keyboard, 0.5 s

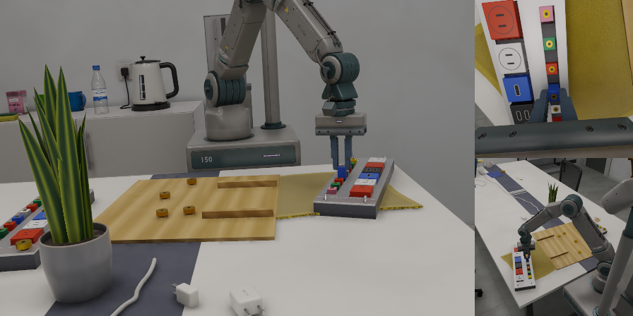R 228 289 1140, 0 100 -1, -93 0 38, 17. Base. Camera 355, -2 22 98, 100 7 0

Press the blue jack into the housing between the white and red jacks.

> f11 x17
